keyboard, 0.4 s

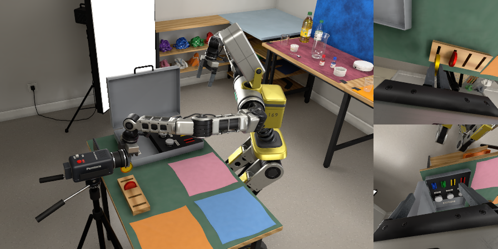R 119 847 1771, -23 97 -13, 47 -1 -88, 110. L -237 1011 1246, -16 98 -7, 44 0 -90, 7. Base. Camera 1130, 2 54 84, 100 -3 0

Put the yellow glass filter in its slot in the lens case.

L> d43 r18 w61 x7
